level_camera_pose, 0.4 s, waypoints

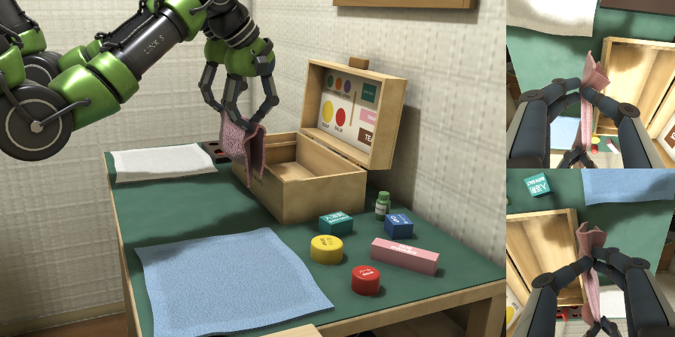R -5 212 833, 0 100 0, -94 0 -35, 0, tips 0 -5 140, 12 9 144, -12 10 145. L -57 211 991, 0 100 0, 94 0 34, 0, tips 0 -4 140, 12 -21 145, -12 -21 145. Base. Camera 397, 0 34 94, 100 0 0
R499553458500600500406500465000t500500500i500500500m500500500 L486553498500600500594500534000t500500500i500500500m500500500 B500500500

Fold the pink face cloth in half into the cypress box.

R499557458t500520488i500481491m500480490 L486557498t500480485i500522491m500521492
